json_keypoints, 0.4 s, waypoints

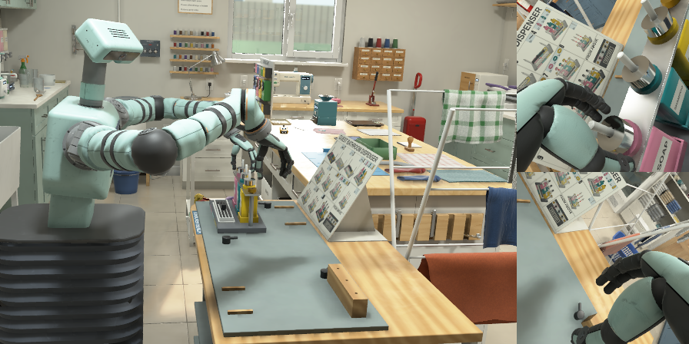R 499 -263 274, 0 0 -100, 94 35 0, 52, tips 13 7 104, 20 72 105, 5 72 106. L 504 248 165, 0 0 -100, -85 53 0, 52, tips 13 -7 105, 21 -71 105, 5 -71 105. Base. Camera 211 -1679 631, 17 96 -24, 99 -16 5
{"right": {"points": [499.2, -263.4, 393.5, 465.0, -275.3, 273.5, 532.9, -250.3, 273.5], "thumb": [12.6, 6.7, 104.4], "index": [20.0, 71.5, 105.0], "middle": [5.1, 71.8, 105.5]}, "left": {"points": [503.6, 248.2, 285.1, 473.6, 267.5, 165.0, 534.6, 229.3, 165.2], "thumb": [13.2, -6.5, 104.7], "index": [20.6, -70.9, 105.4], "middle": [5.3, -71.4, 105.2]}, "base": [0.0, 0.0, 0.000]}

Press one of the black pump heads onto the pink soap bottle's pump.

{"right": {"points": [499.1, -263.1, 393.6, 464.8, -275.1, 273.6, 532.9, -250.0, 273.6], "thumb": [12.2, 6.9, 104.5], "index": [20.5, 72.5, 104.9], "middle": [5.1, 72.0, 105.6]}, "left": {"points": [505.6, 250.1, 303.5, 475.5, 269.7, 183.5, 536.4, 230.9, 183.6], "thumb": [12.8, -6.3, 104.6], "index": [20.5, -71.3, 105.4], "middle": [5.5, -72.0, 105.1]}, "base": [0.1, -0.1, 0.000]}
